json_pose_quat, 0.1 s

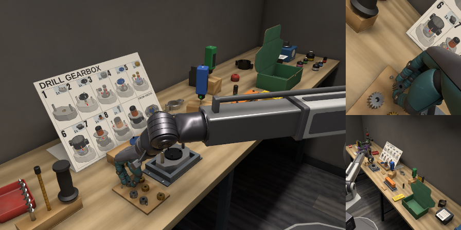R 761 344 23, 0 0 -100, 97 -26 0, 12, tips 16 34 121, 23 62 122, 6 60 123, -9 30 74, -17 31 65. Base. Camera 444 892 575, 28 -83 -48, -95 -31 -1
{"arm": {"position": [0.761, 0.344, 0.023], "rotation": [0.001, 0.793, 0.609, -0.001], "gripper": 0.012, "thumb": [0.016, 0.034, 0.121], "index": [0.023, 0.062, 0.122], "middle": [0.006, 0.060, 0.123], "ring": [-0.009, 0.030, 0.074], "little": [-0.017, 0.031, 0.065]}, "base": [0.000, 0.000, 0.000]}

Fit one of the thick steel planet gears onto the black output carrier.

{"arm": {"position": [0.761, 0.344, 0.024], "gripper": 0.000, "thumb": [0.016, 0.041, 0.119], "index": [0.023, 0.059, 0.122], "middle": [0.006, 0.056, 0.121], "ring": [-0.009, 0.029, 0.070], "little": [-0.016, 0.030, 0.061]}}
